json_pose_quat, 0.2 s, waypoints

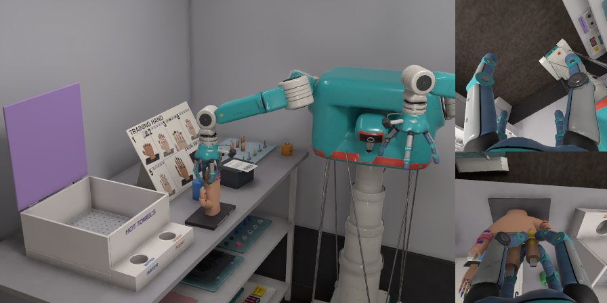R 417 -481 151, 5 -1 -100, 67 -74 5, 19, tips 0 -16 123, 17 0 123, 0 17 124, -15 0 124. L 489 147 350, 0 0 -100, 0 -100 0, 126, tips 0 73 123, 73 0 123, 0 -73 123, -73 0 123. Base. Camera 2021 205 921, -87 -33 -36, -36 93 0
{"right": {"position": [0.417, -0.481, 0.151], "rotation": [0.016, 0.932, 0.360, 0.022], "gripper": 0.019, "thumb": [0.000, -0.016, 0.123], "index": [0.017, 0.000, 0.123], "middle": [0.000, 0.017, 0.124], "ring": [-0.015, 0.000, 0.124]}, "left": {"position": [0.489, 0.147, 0.350], "rotation": [0.000, 1.000, 0.000, -0.001], "gripper": 0.126, "thumb": [0.000, 0.073, 0.123], "index": [0.073, 0.000, 0.123], "middle": [0.000, -0.073, 0.123], "ring": [-0.073, 0.000, 0.123]}, "base": [0.000, 0.000, 0.000]}

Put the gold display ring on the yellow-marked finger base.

{"right": {"gripper": 0.021, "thumb": [0.000, -0.018, 0.123], "index": [0.019, 0.000, 0.123], "middle": [0.000, 0.019, 0.124], "ring": [-0.017, 0.000, 0.124]}, "left": {"rotation": [0.000, 1.000, 0.000, 0.000]}}
